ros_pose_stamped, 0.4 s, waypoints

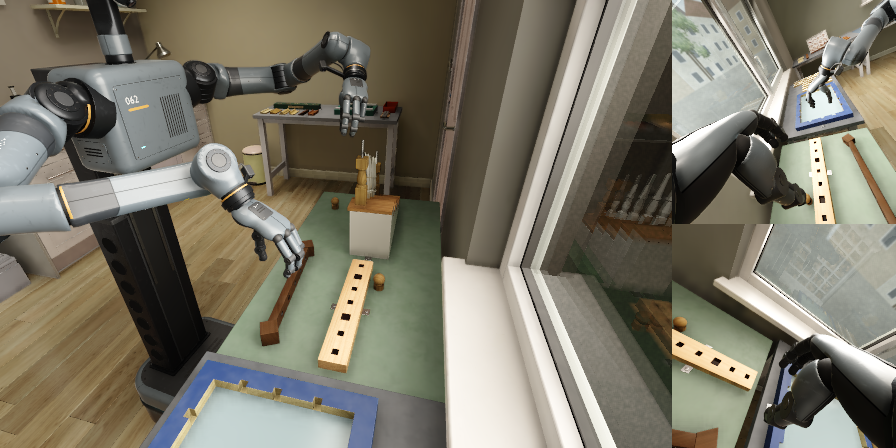R 561 -198 293, 0 0 -100, 100 -6 0, 60, tips 17 8 124, 27 85 125, 6 85 125, -16 86 121. L 579 185 469, -8 -21 -97, -47 87 -15, 73, tips 17 -2 124, 28 -91 125, 6 -92 125, -13 -41 67. Base. Camera 872 -682 703, -30 81 -50, 94 34 -2
right_pose: {position: {x: 0.5610, y: -0.1977, z: 0.2933}, orientation: {x: 0.727, y: 0.687, z: 0.003, w: 0.000}}
right_gripper: {position: 0.0600}
right_thumb: {thumb_x: 0.0170, thumb_y: 0.0083, thumb_z: 0.1240}
right_index: {index_x: 0.0270, index_y: 0.0847, index_z: 0.1249}
right_middle: {middle_x: 0.0056, middle_y: 0.0848, middle_z: 0.1246}
right_ring: {ring_x: -0.0161, ring_y: 0.0857, ring_z: 0.1211}
left_pose: {position: {x: 0.5789, y: 0.1854, z: 0.4686}, orientation: {x: 0.239, y: -0.964, z: 0.093, w: 0.065}}
left_gripper: {position: 0.0725}
left_thumb: {thumb_x: 0.0170, thumb_y: -0.0024, thumb_z: 0.1241}
left_index: {index_x: 0.0276, index_y: -0.0912, index_z: 0.1251}
left_middle: {middle_x: 0.0056, middle_y: -0.0916, middle_z: 0.1250}
left_ring: {ring_x: -0.0131, ring_y: -0.0405, ring_z: 0.0666}
base: {forward: 0.0000, left: 0.0000, turn_left: 0.000}

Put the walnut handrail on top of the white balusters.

right_pose: {position: {x: 0.5109, y: -0.0944, z: 0.2049}, orientation: {x: 0.685, y: 0.729, z: 0.006, w: -0.001}}
right_gripper: {position: 0.0604}
right_thumb: {thumb_x: 0.0170, thumb_y: 0.0079, thumb_z: 0.1240}
right_index: {index_x: 0.0269, index_y: 0.0849, index_z: 0.1249}
right_middle: {middle_x: 0.0056, middle_y: 0.0850, middle_z: 0.1246}
right_ring: {ring_x: -0.0165, ring_y: 0.0856, ring_z: 0.1211}
left_pose: {position: {x: 0.5791, y: 0.1854, z: 0.4692}, orientation: {x: 0.240, y: -0.964, z: 0.093, w: 0.065}}
left_gripper: {position: 0.0721}
left_thumb: {thumb_x: 0.0171, thumb_y: -0.0033, thumb_z: 0.1241}
left_index: {index_x: 0.0279, index_y: -0.0914, index_z: 0.1250}
left_middle: {middle_x: 0.0056, middle_y: -0.0918, middle_z: 0.1250}
left_ring: {ring_x: -0.0132, ring_y: -0.0405, ring_z: 0.0667}
base: {forward: -0.0001, left: 0.0000, turn_left: 0.000}
